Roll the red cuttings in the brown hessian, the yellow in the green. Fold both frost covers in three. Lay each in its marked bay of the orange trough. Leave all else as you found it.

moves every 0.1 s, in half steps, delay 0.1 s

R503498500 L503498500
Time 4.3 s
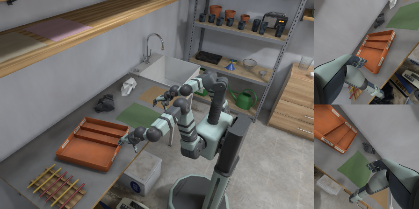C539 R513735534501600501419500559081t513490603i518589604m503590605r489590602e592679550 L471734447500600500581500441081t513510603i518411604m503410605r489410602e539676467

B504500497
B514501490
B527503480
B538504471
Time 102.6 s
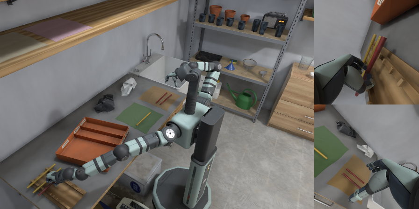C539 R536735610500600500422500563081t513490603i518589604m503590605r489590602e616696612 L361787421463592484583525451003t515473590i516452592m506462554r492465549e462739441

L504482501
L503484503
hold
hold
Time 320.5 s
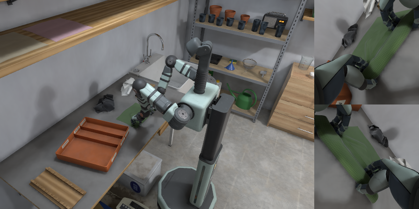C539 R493795588500600497409501541040t513515605i517565605m503569605r489564602e534682601 L470793556502600501578499438039t512485605i518433605m503433605r490439602e483680516

Rt500504499r500498500
Rt500503500i500497500r500498500
Rt500502500 Lt500499500
Rt500501500i500499500m500499500r501500500 Lt500501500i500502500r500498500
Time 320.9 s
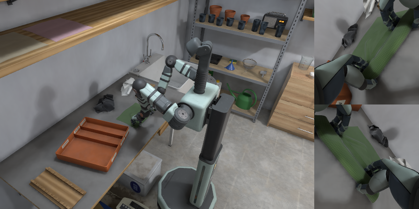C539 R493795588500600497409501541039t512515604i517565606m503568605r489562602e534682601 L470793556502600501578499438039t512485605i518433605m504433605r490439602e483680516

R500498500t500499500i500501500r500503500 L501498499t500502500i500501500r500495500
R500494500t500496500i500503500m500501500r500507500 L501494499t500504500i500498500m500498500r500492500
R501488499t500497500i500502499m500499500r500505500 L500488500t500503500i500499500m499499500r500495500
R501478499t500495500i500504500m500502500r500506500 L500478500t500504500i500497500m499497500r500495500
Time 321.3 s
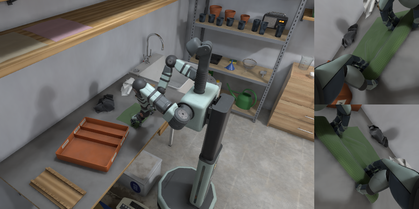C539 R493794589500600497409501541043t512512604i517567605m503568605r490567602e534681601 L470792556502600501578499438043t512488605i518432605m504432605r490433602e483679516

R501470499i500503500m500502500r500503500 L501470499m500498500r500497500
R501476499 L501478499e481498469
L503492500e457526450
Le450540443
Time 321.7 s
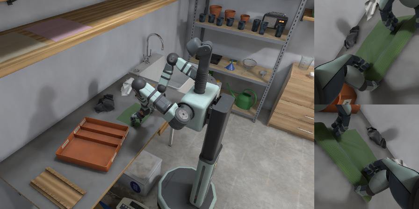C539 R493790589500600497409501541048t512509604i518570606m503569605r490570602e536677600 L471787556502600501578499438048t512491605i518430605m504430605r490430602e482677513

L500498500e454544444
L501498501501502501500e460550447
R504500499 L504498501e467552451
L504498501e472554454
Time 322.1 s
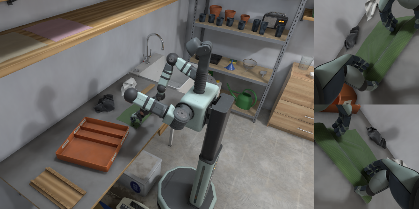C539 R493790589500600497409501541048t512509604i518570605m503570605r490570602e536677600 L470788556502600501578499437048t512491605i518430605m504430605r490430602e471689498

Le477558456
L503498503e482560462
Re507512518 Le489548472
Re519530548
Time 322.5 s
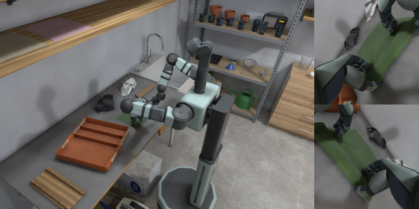C539 R493790588500600497409501541048t512509604i518570605m503570605r490570602e536678602 L470787556502600501578499438048t512491605i518430605m504430605r490430602e467700491

Re526540561 L503498500
Re527548560
Re530550557
Re532554553
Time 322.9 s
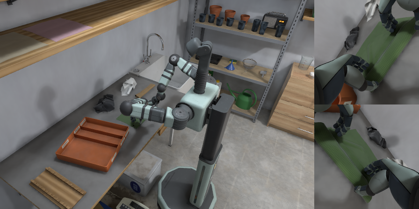C539 R493790588500600497409501541048t512509604i518570605m503570605r490570602e540685612 L470787556502600500578499438048t512491605i518430605m504430605r490430602e467701490

Re532558547
R503498500e528560540
Re528562534
R503496500i500501500m500501500r500501500e525552526 L501496499t500501500i500499500m500499500r500499500
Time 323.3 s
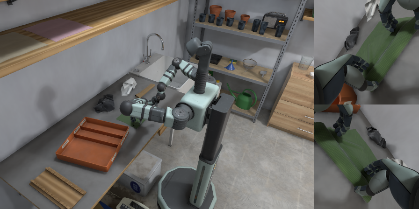C539 R493790588500600497409501541048t512509604i517570605m503570605r490570602e547697622 L470787556502600501578499438048t512491605i518430605m504430605r490430602e467701490

R503484500e515520513 L503482497
R504476496503500503500e503498503 L506476497503500503500
R512482486506500509500e497500497 L514484492508502509500
R519494482508498517500 L521494490514502514500
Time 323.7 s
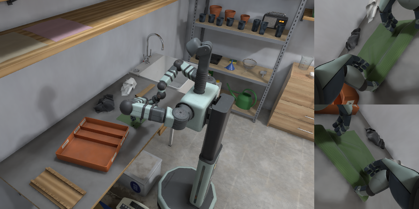C539 R494787588497600499409498541049t512509604i518570605m503570605r490571602e550702625 L471784556499600503578503437049t512491605i518430605m504430605r490429602e467699489

R523502481511496523500 L527502488515504519500
R523502481514496526500 L528502489518504521500
R524504479514496526500 L528502489519504523500
R524504479514496526500e494558491 L528502489519504523500
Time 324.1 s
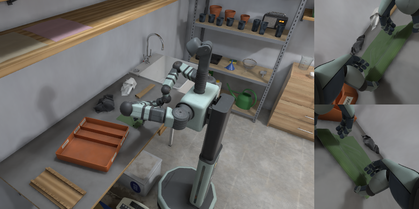C539 R498787585481598506410480538049t512509604i518571605m503570605r490571602e549705624 L475785554486598514575520436049t512492605i518430605m504430605r490429602e467702490

R524504479514496526500e514586500 L528502489518504521500
R523502481512496524500e520574503 L527502491517504520500
R519502485508496520500e509538494 L523502492512502516500
R513500487505498514500e496514493 L517500495508502511500e507510521
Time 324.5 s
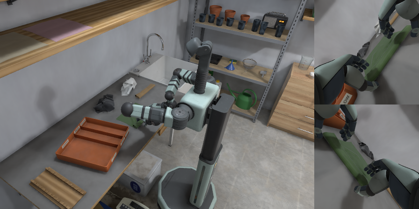C539 R502788581462591514414459532049t512509604i518571605m503570605r490571602e551722624 L481786553470591528567541438049t512492605i518430605m504430605r490429602e468709494

Re494504494 L509500494506502506500e507492524
hold
R501498499501500501500
hold
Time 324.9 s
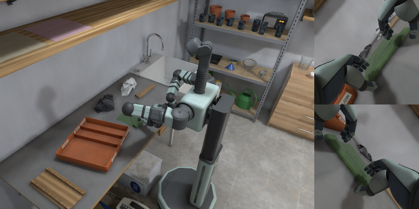C539 R502788580459590515416456531049t512509604i518571605m503570605r490571602e551723623 L482786552468590530565544438049t512492605i518430605m504430605r490429602e469708497

R503498497500500500500 L501498499
hold
hold
Lt502500500i500499500
Lt519490500i500490499m500494501r500498500
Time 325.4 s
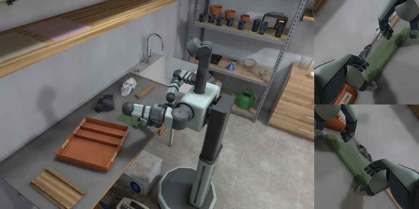C539 R502788580459590515416456531049t512509604i518571605m503570605r490571602e551723623 L481786552468590530565544438050t512492605i518429605m504430605r490429602e469708497

Lt540471492i502472493m500481502r499490500
Lt545451478i503462485m500462495r498472496
Lt527440464i504463480m500451482r496459486
Lt498445464i503479486m500466484r497466485
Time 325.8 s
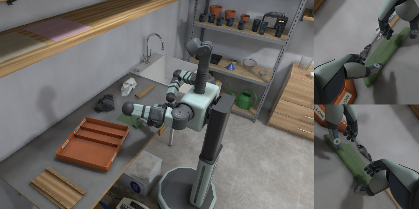C539 R502788580459590515416456531049t512509604i518571605m503570605r490571602e551723623 L481786552468590530565544438046t557459594i520398597m504402605r488411601e469708497

Lt488465476
Lt487484489i501495494m500492492r499491493
Lt492494497m500494494r499493494
Rt501500500i500501500 Li500496496r499494494
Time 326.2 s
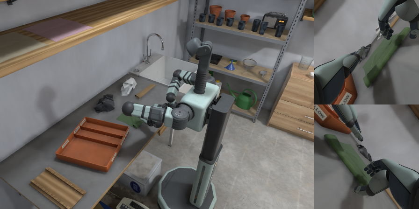C539 R502788580459590515416456531049t512509604i518571605m503570605r490571602e551723623 L481786552468590530565544438024t550415563i522382584m503374589r486383586e469708497

Rt518509501i501512499m500506501r500502500
Rt539529493i502525494m500517502r499510500 Lt498499500
Rt545549478i504541483m500538496r498528496
Rt528561464i504539477m500549483r497541486
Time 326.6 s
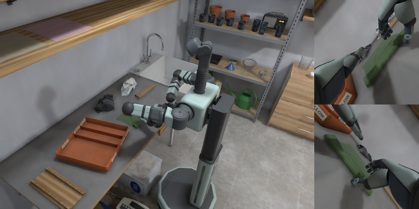C539 R502788580459590515416456531049t540523604i519588603m503582607r489577603e551723623 L481786552468590530565544438025t547413562i522379581m503371586r485378582e469708497

Rt500555463i503523484m501539480r497534485
Ri501509491 Lt501501500
Rt485517490i501503497r499508493
Rt491505498i500502497m500503496r499507493 Lt500501500
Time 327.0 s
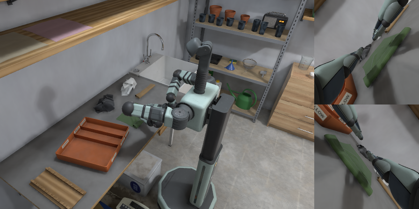C539 R502788580459590515416456531026t553584564i522618584m504627588r486615588e551723623 L481786552468590530565544438025t547413562i522379581m503371586r485378581e469708497

R501500499t495502500m500502498 L503500500t499500500
R501508499t498501500 L503506500t500499500
R501514499t500501499i500499500 L504514499t499499500
R501520499i500499500 L503522497t500499500
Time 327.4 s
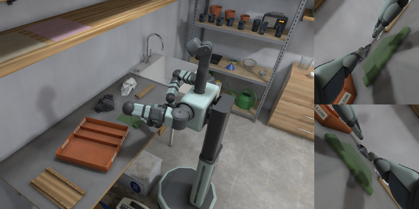C539 R502790580459590515416456531024t547587563i522618585m504629586r485621582e549722622 L482787553468590530565544438025t547413562i522379581m503371586r485378581e469708499

R501526499i501503496 L503528497
R501530499t501500500 L503530500
R501532499 L504532499t501500500
R501532499t499500500i500503496 L504532499t499500500
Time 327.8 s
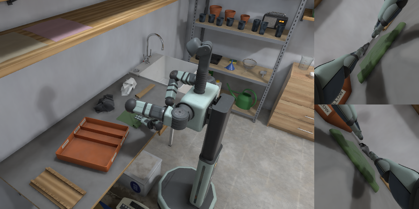C539 R502795580459590515416456531024t548587562i522618585m504629586r485621582e544722617 L482793553468590531565544438025t547413562i522379581m503371586r485378581e472709505

R501532499t498501500 L504532499
R501530499t497501500i500499500 L504530499499498501500
R503526497t496501500i500502497 L503528497
R503522497t499500500 L503522497t501500500
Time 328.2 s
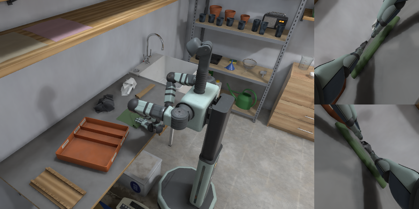C539 R502802580459590515416456531023t546588562i522617586m504629586r485621582e538722610 L482800552468590530566544439025t546413562i522379581m503371586r485378581e475713511

R501516499t502499500 L504516499
hold
hold
hold
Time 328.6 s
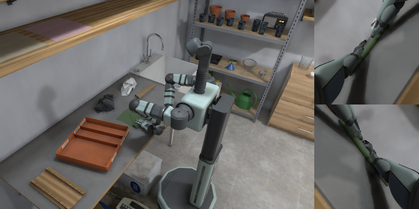C539 R502805580459590515416456531024t546587562i522618584m504629586r485621582e535722607 L482803552468590530566544439025t547413562i522379581m503371586r485378581e477715513

Ri500499500
R504498499i500502497
R506498497
Ri501504495
R503500497
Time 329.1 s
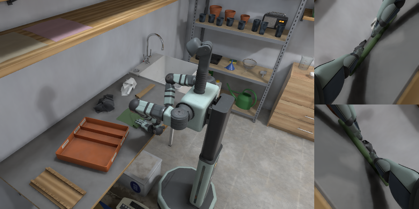C539 R502805580459590515416456531024t547587562i522618585m504629586r485621582e536723607 L482803552468590530566544439025t547413562i522379581m503371586r485378581e477715513

Ri500499500
Ri500499500
hold
Ri500503495 L501500499
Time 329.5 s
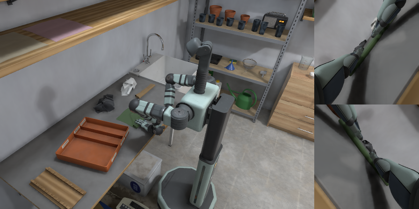C539 R502805580459590515416456531024t547587562i522617585m504629586r485621582e536723607 L482803552468590530566544439025t547413562i522379581m503371586r485378581e477715513

R501502499i500504494 L501502499
Ri501504494 L503502500
Ri501503494 L503502500
Ri500500499
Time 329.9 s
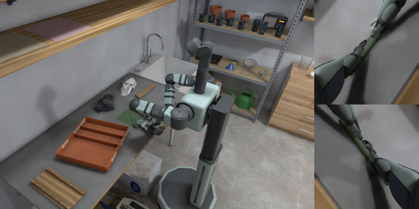C539 R502806580459590515416456531024t547587562i522619583m504629586r485621582e536723607 L482804552468590530566544439025t547413562i522379581m503371586r485378581e477715514

R503500497 L501502499
R503502497i500499500
L503502500
R504502499 L503502500
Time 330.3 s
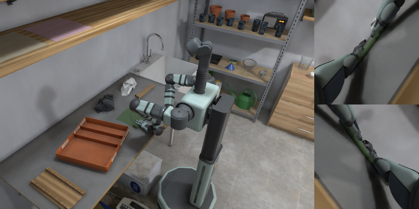C539 R502806580459590515416456531024t547587562i522619584m504629586r485621582e535723606 L482804552468590530566544439025t547413562i522379581m503371586r485378581e477716514

Ri500500499
R501502499i500500498 L501502499
Ri500501498
Ri500501497
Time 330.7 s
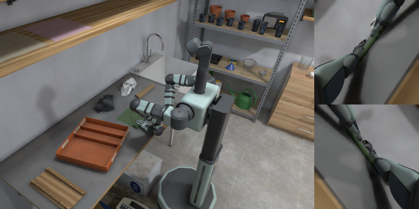C539 R502806580458590515416456531024t547587562i522619583m504629586r485621582e535723606 L482805552467590530566544439025t547413562i522379581m503371586r485378581e478716515

Ri500501496
Li500501501
R501500499500500500500i501502494
Ri501502496
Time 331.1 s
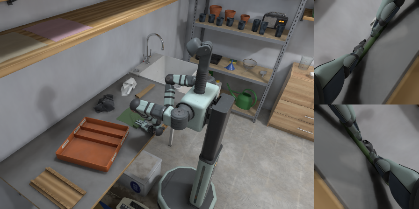C539 R502807580459590515416456531025t547587562i522620580m504629586r485621582e535723606 L482805552467590530566544439025t547413562i522379581m503371586r485378581e478716515

Ri500502499
R501498499i500502500 L500500500i500502501
R496498501i500498504 L496500504
R490500507 L490500507
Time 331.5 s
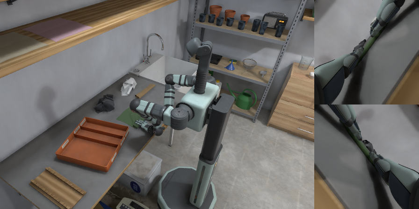C539 R502807580459590515416456531027t547587562i523623577m504629586r485621582e534722605 L482805552467590530566544439025t547413562i523379581m503371586r485378581e478715516

R487500507 L487502507
R487500507 L486500508i500502502
R487500507 L486500508i500502503
R486500508 L489500508
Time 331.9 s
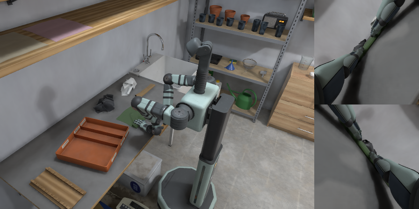C539 R500807582459590515416456531025t547587562i523621581m504629586r485621582e531719601 L479805554467590530566544439024t547413562i523380581m503371586r485378581e480713519

R489500508 L487500507i500500501
R487500507 L487500507i500499499
R487500507t499500501 L489500508
R487500507 L487500510t499500501i500499499
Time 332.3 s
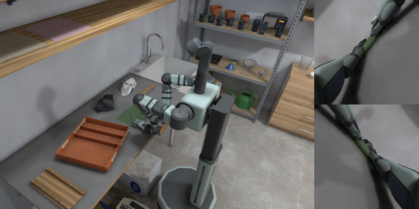C539 R496807584459590515416456531025t547588561i523621581m504629586r485621582e526714593 L476806556468590530566544439024t547412562i523380582m503371586r485378581e483710523

R487500507 L486500508
R489500508t500499502 L487500507t500501501
R489500508 L487502507t501501501
R487500507 L486502508t500501502
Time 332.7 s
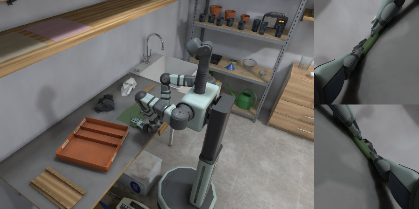C539 R493807586459590515416456531025t547588562i523621581m504629586r485621582e525711589 L473805558468590530566544439024t546412562i523380581m503371586r485378581e485708526

R487502507 L487500510
R490502507 L490502507
R496502504 L494502503t501501502
L499502501
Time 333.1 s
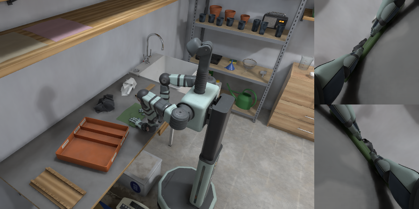C539 R490807588458590515416456531025t547588562i523621581m504629586r485621582e523709584 L470805560468589531566545439024t547412562i523380581m503371586r485378581e488707528

Lt501502502
hold
Lt500501502
hold
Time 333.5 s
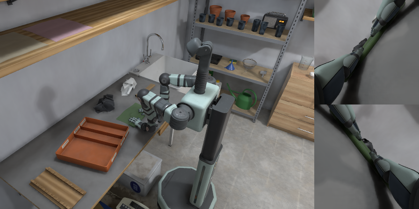C539 R490807588458590515416456531025t547587562i523621581m504629586r485621582e523709584 L469805560468589531566545439025t547413562i523380581m503371586r485378581e488706529

Rt499499502
R497502503 L497502503
R491502506 L491502506t500501501
R490502507 L489502505
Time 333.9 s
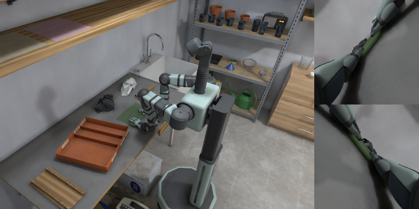C539 R489807588459590515416456531025t546587563i523621581m504629586r485621582e523708583 L469805561468589531566545439025t547413563i523380581m503371586r485378581e489706529

R491502506 L489502505
R491502506500500500500 L490500507
R490502507 L490502507
R489502508 L489502508
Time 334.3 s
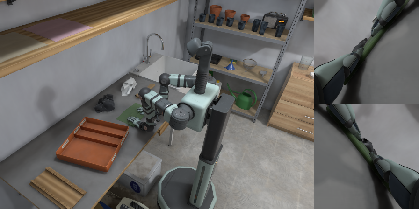C539 R486807590458590515416455531025t546587563i523621581m504629586r485621582e522707580 L466805562468589531566545439025t547413562i523380581m503371586r485378581e490705531

R490502507 L489502508
R490502507t500499501 L490502507t500501502
R490502507 L490502507
R490502507 L487502507
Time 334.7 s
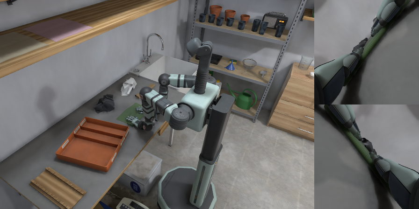C539 R484807592458590515416455531025t546587563i523621581m504629586r485621582e522706578 L463805564468589531566545439025t547413562i523380581m503371586r485378581e492704532

R490502507 L487502507
R490502507 L490502507
R490502507 L490502507
L493504504
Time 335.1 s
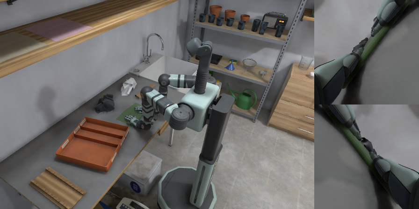C539 R481807593458590515416455531025t546587562i523621581m504629586r485621582e522706576 L461804566468589531565545439025t546413562i523380581m503371586r485378581e493704533

Rt499500501
Rt498500501 L501502499
Rt497500501
Rt496500501
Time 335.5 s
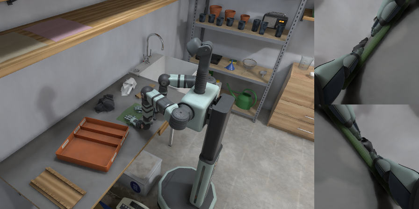C539 R480807594458590515416455531025t546587562i523621581m504629586r485621582e521706576 L460804566468589531566545439025t547413563i523380581m503371586r485378581e494704533

Rt496501501
hold
R503500500t498500501e500498508 L501500499
R503490500t498500501e501486510 L501490499e501500501
